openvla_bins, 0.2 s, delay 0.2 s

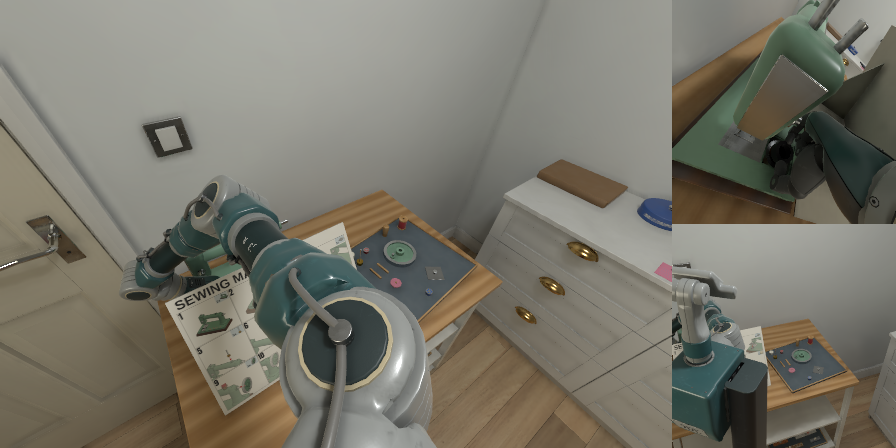R -340 218 791, -2 72 70, 88 -32 35, 17, tips 17 25 106, 17 68 107, 6 45 63, -10 43 56, -22 41 51. Base. Head -80 43. Camera 751, 0 -73 -68

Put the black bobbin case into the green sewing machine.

128 130 129 122 128 128 4 128 128 128 128 128 128 128 128 128 128 128 128 128 128 128 128 128 128 128 128
